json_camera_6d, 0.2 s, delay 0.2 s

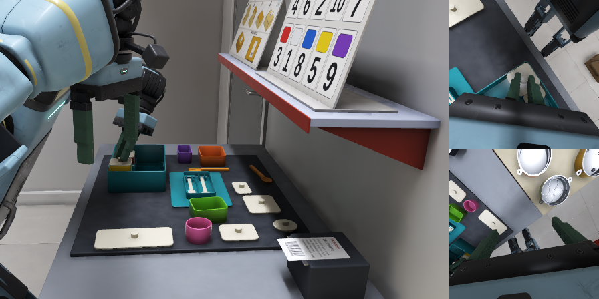R -167 -9 631, -6 95 30, -30 27 -91, 110. L -274 16 1151, -34 93 -14, -80 -20 57, 15. Base. Camera 1330, 5 -95 -30
{"right": {"position": [-0.167, -0.009, 0.631], "rotation": [0.951, 0.144, -0.274, -0.304, 0.266, -0.915], "gripper": 0.110}, "left": {"position": [-0.274, 0.016, 1.151], "rotation": [-0.502, -0.307, -0.809, -0.796, -0.202, 0.571], "gripper": 0.015}, "base": [0.000, 0.000, 0.000]}

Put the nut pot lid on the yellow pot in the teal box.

{"right": {"position": [-0.167, -0.009, 0.632], "rotation": [0.951, 0.144, -0.274, -0.304, 0.266, -0.915], "gripper": 0.110}, "left": {"position": [-0.276, 0.045, 1.159], "rotation": [-0.502, -0.305, -0.809, -0.797, -0.201, 0.570], "gripper": 0.000}, "base": [0.000, 0.000, 0.000]}
